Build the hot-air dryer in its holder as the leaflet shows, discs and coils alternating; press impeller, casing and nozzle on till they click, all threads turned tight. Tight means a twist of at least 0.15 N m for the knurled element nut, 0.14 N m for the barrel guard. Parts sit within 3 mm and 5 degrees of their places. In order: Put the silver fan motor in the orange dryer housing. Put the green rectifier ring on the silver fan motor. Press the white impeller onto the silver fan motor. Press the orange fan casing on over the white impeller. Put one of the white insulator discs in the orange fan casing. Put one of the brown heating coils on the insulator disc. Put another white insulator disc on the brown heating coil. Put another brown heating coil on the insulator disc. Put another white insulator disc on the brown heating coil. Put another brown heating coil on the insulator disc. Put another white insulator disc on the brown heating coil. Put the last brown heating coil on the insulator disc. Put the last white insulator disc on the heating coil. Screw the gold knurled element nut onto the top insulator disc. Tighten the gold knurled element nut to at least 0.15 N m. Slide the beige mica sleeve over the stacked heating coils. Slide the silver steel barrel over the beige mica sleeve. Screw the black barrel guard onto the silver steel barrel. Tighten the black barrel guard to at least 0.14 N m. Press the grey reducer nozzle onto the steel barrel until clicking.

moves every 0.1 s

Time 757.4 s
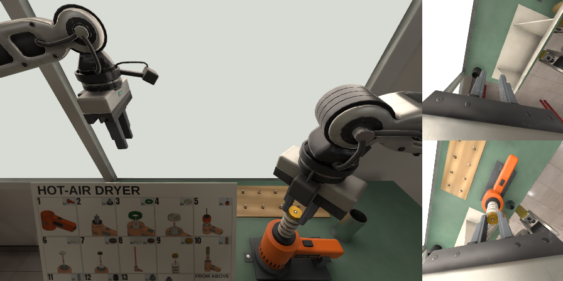C537 R541579295500600500562500422023e610522272 L451559329500600500508500400028e392519291 E509537

R500501500500517500500
R499501500500513500500
hold
hold
R500500501500501500511
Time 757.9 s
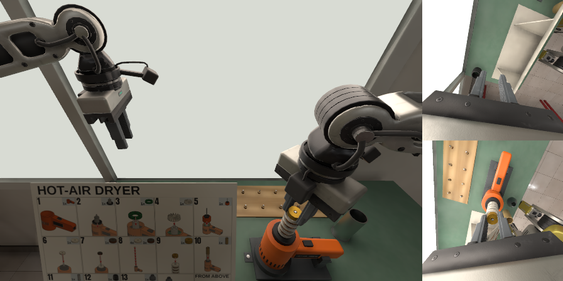C537 R541579295500600500549500413022e610522272 L451559329500600500508500400028e392519291 E509537

hold
hold
hold
hold
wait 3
R498489496
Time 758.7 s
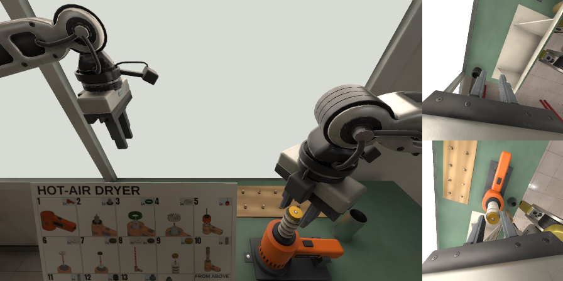C537 R541578295500600500548500412033e610522272 L451559329500600500508500400028e392519291 E509537

R494481491500499500515
R486494481
R480513472500498500500
R478525469500496500500
R479530470500495501500
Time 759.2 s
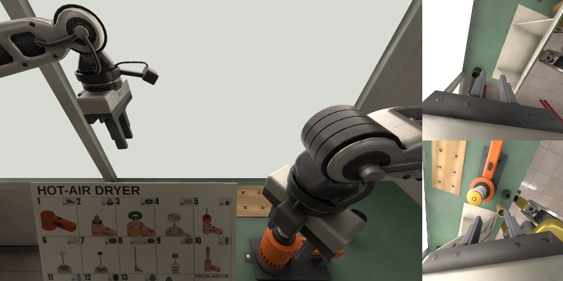C537 R532582282500600501552501415048e605522276 L451559329500600500508500400028e392519291 E509537

R480534473499495501500
R483536476499495500500e480517518
R486538480500495500500
R489539484500495500500
R493534490500495500500
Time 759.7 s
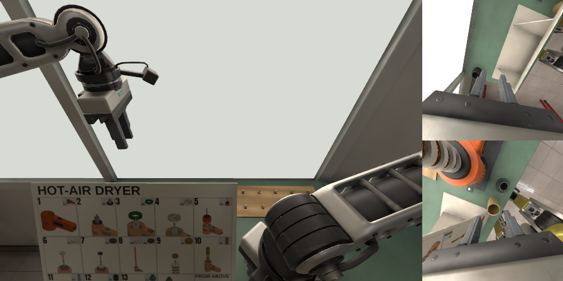C537 R524602271500600500560500420048e594533285 L451560329500600500508500400028e392519291 E509537

R497526496500495500500
R499514499
hold
hold
hold
R500509500
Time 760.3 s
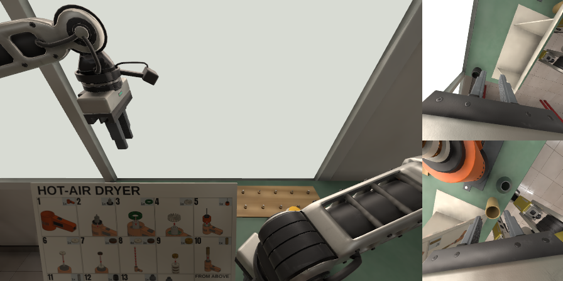C537 R524607271500600500563500422048e593538286 L451560329500600500508500400028e392519291 E509537

R500518500
R501522500e498513499
R501522500e497512499
R500518500e498508500
R500513500e499508499
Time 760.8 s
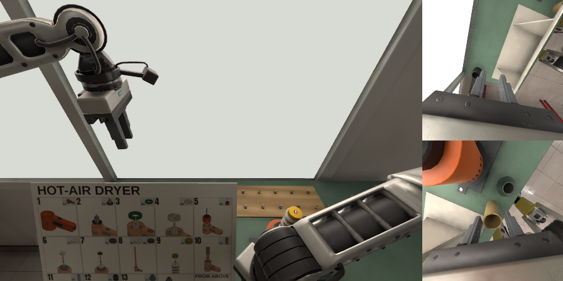C537 R524618271500600500563500422048e592544286 L451559329500600500508500400028e392519291 E509537

R500508500e499506499
R500504500e500502500
hold
hold
R500500500500500500496
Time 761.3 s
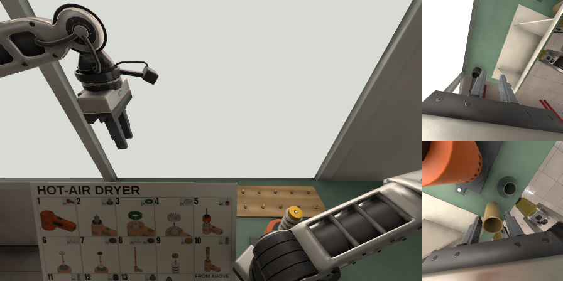C537 R524620271500600500563500422048e592545286 L451559329500600500508500400028e392519291 E509537

hold
R500500500500500500496
hold
R500500500500500500496
hold
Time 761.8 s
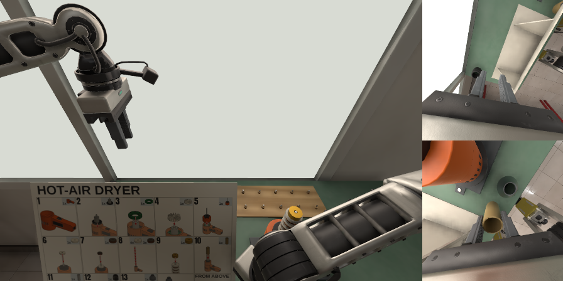C537 R524620271500600500563500422037e592545286 L451559329500600500508500400028e392519291 E509537

R500500500500500500496
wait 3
R500485500
R500469500
R501458501
R502453503500500500500e507468499
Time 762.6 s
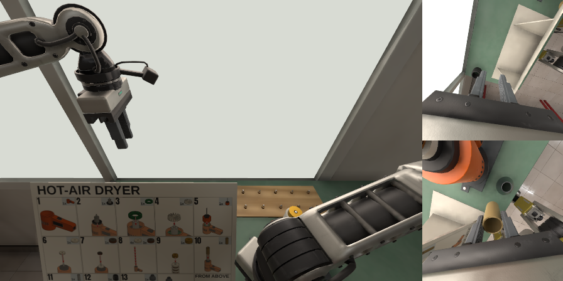C537 R524608271500600500563500422036e593539286 L451559329500600500508500400028e392519291 E509537

R503451504e507465497 Le500500500
R504451505e507466494
R505451508
R507452511
R510454514
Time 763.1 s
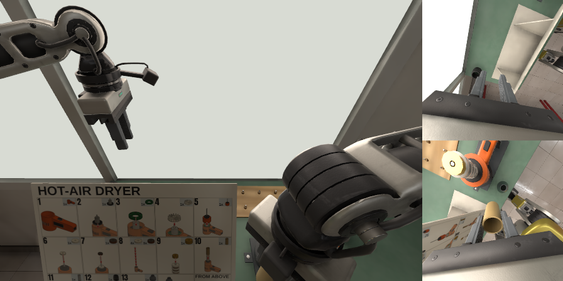C537 R527582275499600500563501422036e598521282 L451560329500600500508500400028e392519291 E509537

R512455517
R515458522
R519462526
R521467529
R521472530
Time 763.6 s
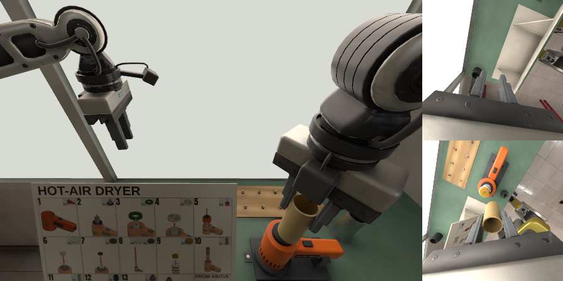C537 R536560287499600500563500422036e606513273 L451560329500600500508500400028e392519291 E509537

R518487525
R513501518
R506505509
R502502503
hold
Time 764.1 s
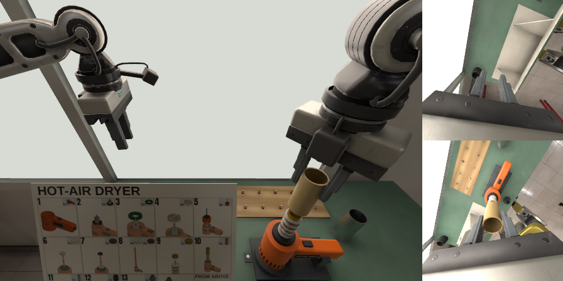C537 R542558295500600500563500422036e609515271 L451560329500600500508500400028e392519291 E509537

hold
R500509500500500500490
R500516500
R500516499
R500512499500501500500
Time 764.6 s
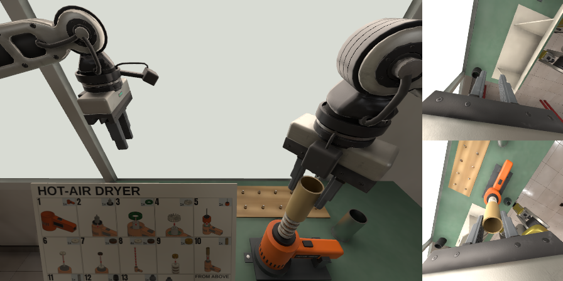C537 R542563295500600500563500422036e609517271 L451560329500600500508500400028e392519291 E509537

R499508500500508500500
R500505500500515500500
R500504500500518500500
R500503500500518500500
R500503500500518500500
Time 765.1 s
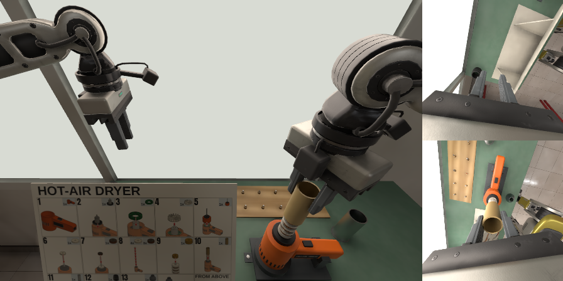C537 R541566295500600500538500407036e609518271 L451560329500600500508500400028e392519291 E509537

R500503500500517500500e500496498
R500502500500510500500
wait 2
R500500500500500500500
R500501500
R500507500500494500500
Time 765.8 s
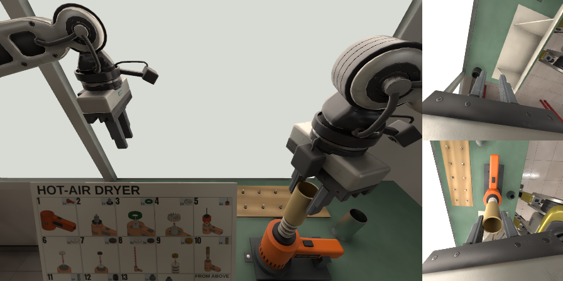C537 R541566295500600500526500403036e609516270 L451559329500600500508500400028e392519291 E509537

R500515500500489500500
R500518500500487500500
R500517500500486500500
R500517500500486500500
R500518500501486500500
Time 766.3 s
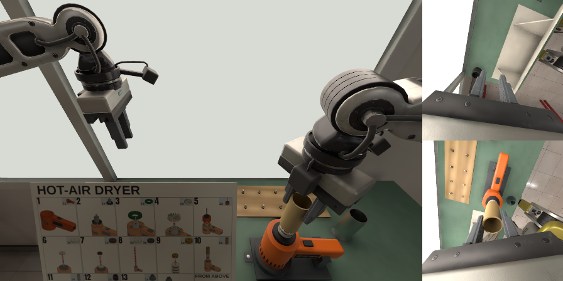C537 R541575295500600500548500412036e610522271 L451559329500600500508500400028e392519291 E509537

R500518500501486500500
R500516500500488500500
R500512500500493500500
R500507500500497500500
hold
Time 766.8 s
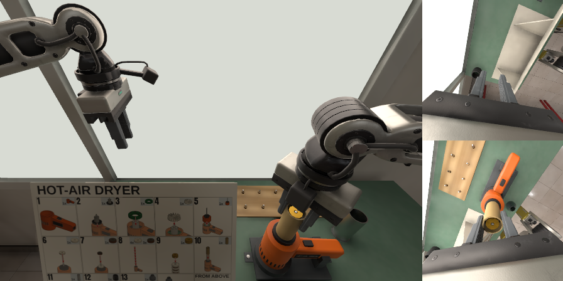C537 R541582295500600500563500422036e610526272 L451559329500600500508500400028e392519291 E509537

hold
R500502500500500500512
hold
hold
R500499500
hold
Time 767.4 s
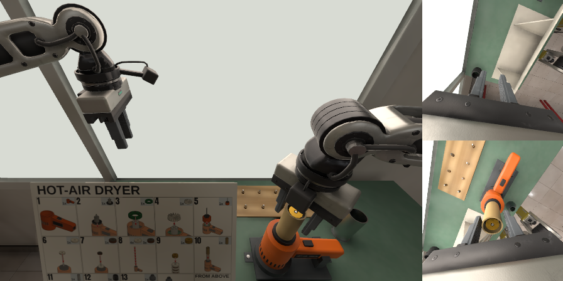C537 R541583295500600500563500422048e610526272 L451559329500600500508500400028e392519291 E509537

hold
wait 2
R500497500
R500484500
R503472501500500500506
R517474505
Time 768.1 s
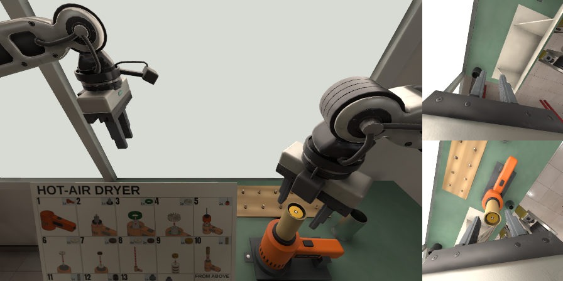C537 R543575295500600501563501422054e610523271 L451559329500600500508500400028e392519291 E509537

R533484509
R544497511
R547508512e523508468
R547515513e519508470
R547517513
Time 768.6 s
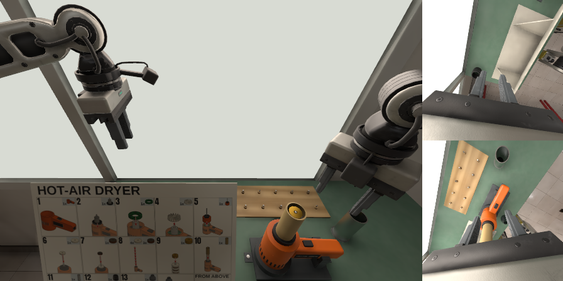C537 R567577301499600500563500422054e621525256 L451559329500600500508500400028e392519291 E509537

R546518513
R546519512
R544523512
R542526512
R538530510
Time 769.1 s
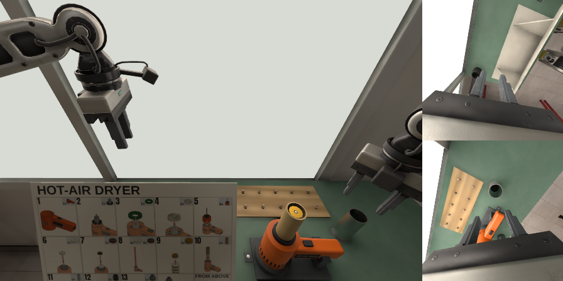C537 R591589308499600500563500422054e626531245 L451559329500600500508500400028e392519291 E509537

R532534508
R521532506
R511527504
R504516501
hold
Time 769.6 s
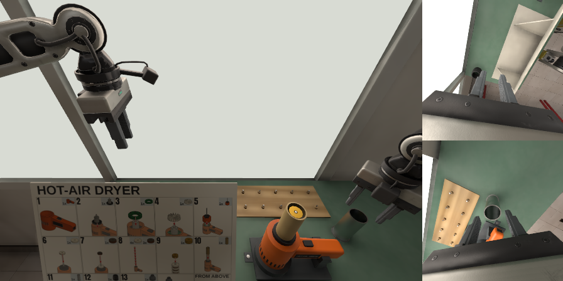C537 R599603310500600500563500422054e626535244 L451559329500600500508500400028e392519291 E509537

hold
hold
hold
hold
R499508501
R499518501e499502503
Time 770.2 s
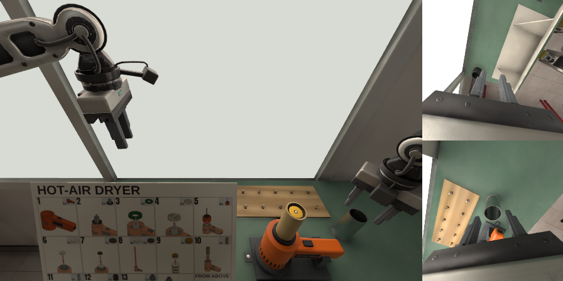C537 R599605310500600500563500422054e626536244 L451559329500600500508500400028e392519291 E509537

R500523500e498504505
R500523500e498505505
R500519499
R500512500
R500507500
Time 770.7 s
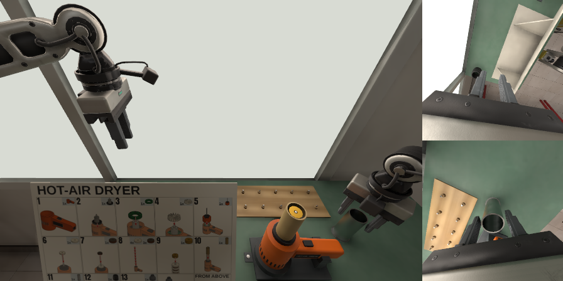C537 R599614310500600500563500422054e625538246 L451559329500600500508500400028e392519291 E509537

R500504500
R500502500
hold
hold
R500500500500500500496
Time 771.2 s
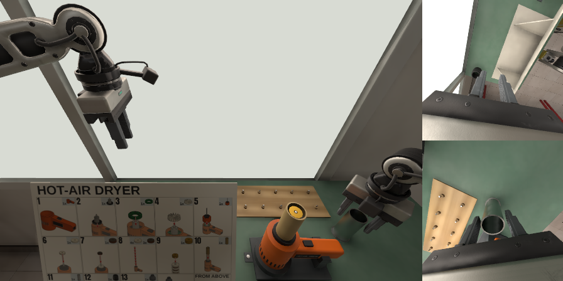C537 R599615310500600500563500422053e625538246 L451559329500600500508500400028e392519291 E509537

hold
R500500500500500500496
hold
R500500500500500500496
hold
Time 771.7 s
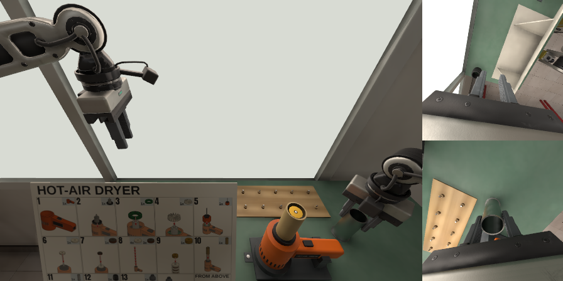C537 R599615310500600500563500422042e625538246 L451559329500600500508500400028e392519291 E509537

R500500500500500500496
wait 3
R499483500
R498466500
R494455499
R490451497
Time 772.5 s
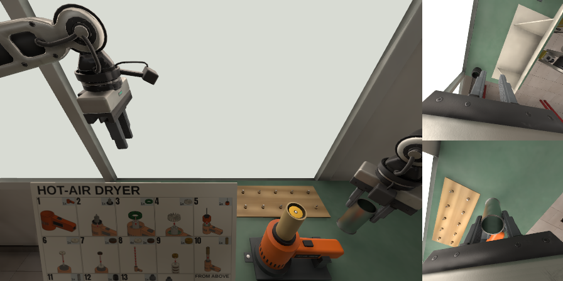C537 R597600309500600501563500422042e626535244 L451559329500600500508500400028e392519291 E509537

R484449495
R479451494
R473455493
R469458492e496485510
R465461491e495483512
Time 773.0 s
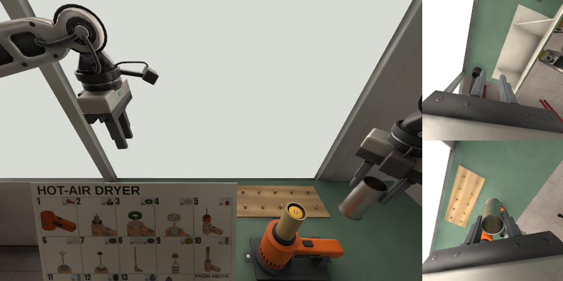C537 R584575306500600501563500422042e625528246 L451559329500600500508500400028e392519291 E509537

R463463490e492482516
R460467489
R458469489
R457471489
R456472488
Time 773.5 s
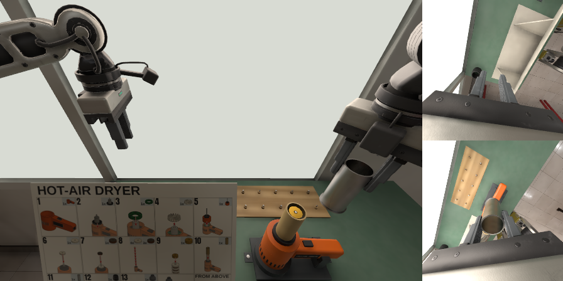C537 R561558300500600500563500422042e619518257 L451560329500600500508500400028e392519291 E509537

R455475488
R456479489
R464490491
R474501493
R486504496
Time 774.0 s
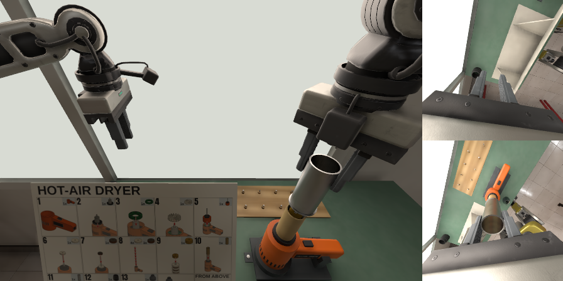C537 R542551295500600500563500422042e608510269 L451560329500600500508500400028e392519291 E509537

hold
R500500500
hold
R500500500500500500490
R497504497504500496500
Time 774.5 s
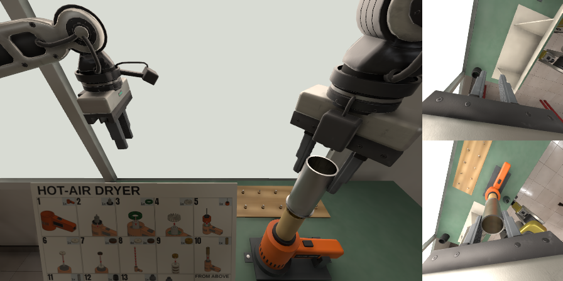C537 R541552295500600501563500422042e608510270 L451559329500600500508500400028e392519291 E509537

R493508494507500491500
R491508493509500489500e482485510
R492506494508500490500e484484508
R496504496505500494500
R499504499
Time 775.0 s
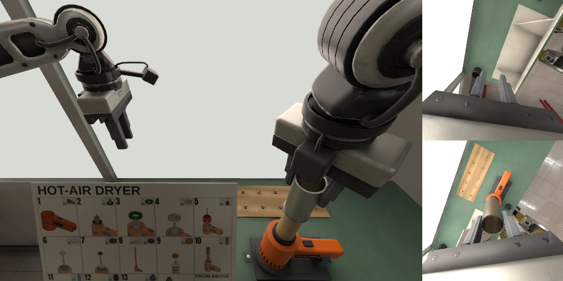C537 R538555292516598514563500422042e601504274 L451559329500600500508500400028e392519291 E509537

R501503500
R502502501499500501500
R502501502499500502500
R503501503498500503500
R505501504495500506500
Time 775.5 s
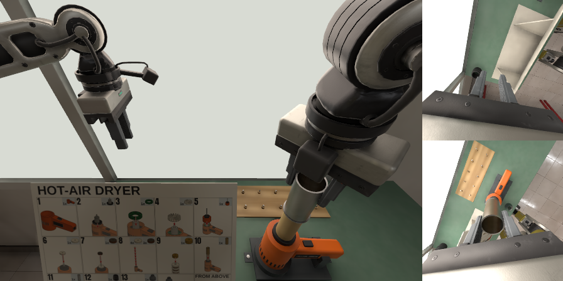C537 R539557293512599511563501422042e602506273 L451560329500600500508500400028e392519291 E509537

R505501504493501508500
R506501505493506509500
R505501504494511508500
R503501502497515505500
R500501500499518502500
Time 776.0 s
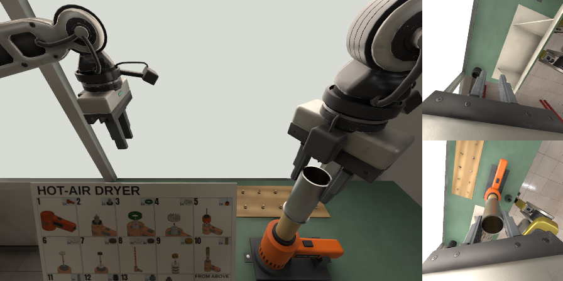C537 R541557295499600500547501412042e608511269 L451560329500600500508500400028e392519291 E509537

R500501500500518500500
R500502500500517500500
R500501500500511500500
hold
hold
hold
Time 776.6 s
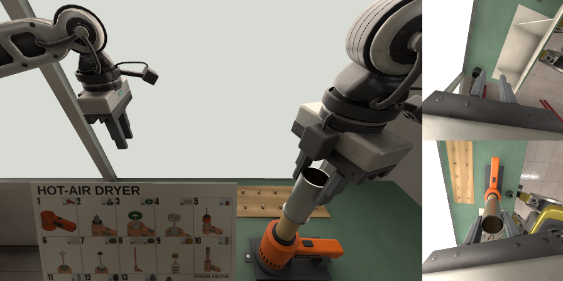C537 R541558295500600500529500404042e609511269 L451560329500600500508500400028e392519291 E509537

R500509500
R500518500
R500523500
R500525500
R500527500
